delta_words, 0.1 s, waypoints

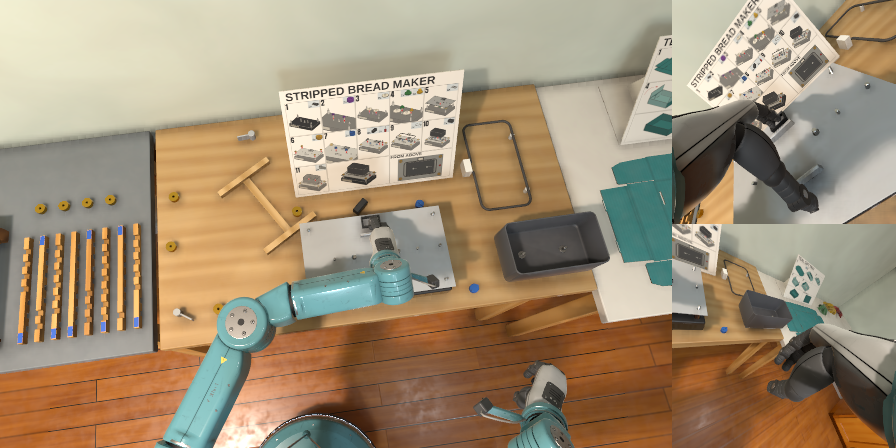R 342 932 1, 0 100 0, 68 0 73, 26, tips 15 26 125, 24 67 126, 7 67 126. L 99 1075 287, -3 100 -1, 13 0 -99, 96, tips 15 20 119, 21 -114 120, 4 -114 121. Base. Camera 1195, 0 95 32, 100 0 0

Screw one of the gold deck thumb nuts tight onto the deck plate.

R away 1 tipaway 0 open 1t500501500m500500500 L up 27 tipaway 0t500500500i500499500m500500500 B500500500
